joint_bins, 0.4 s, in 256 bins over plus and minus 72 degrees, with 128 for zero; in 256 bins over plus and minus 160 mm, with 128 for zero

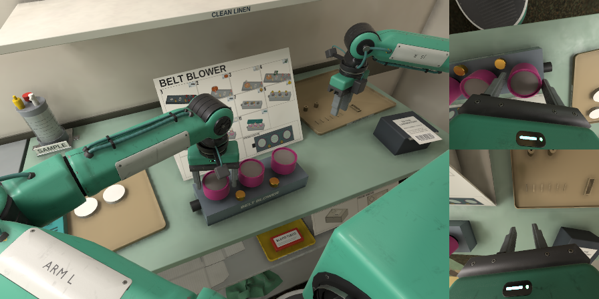R joints 81 67 -73 119 -89 99 49, 486 -338 120, -1 0 -100, 5 -100 0, 34. L joints 95 38 -94 121 93 -87 -125, 465 117 93, 0 0 -100, 46 89 0, 77. Torso joints 553. Base. Camera 96 294 610, 62 -35 -70, -52 -85 -4

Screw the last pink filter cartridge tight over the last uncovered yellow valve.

128 128 128 128 128 128 128 79 128 128 127 127 128 128 213 180 129 128 128 128
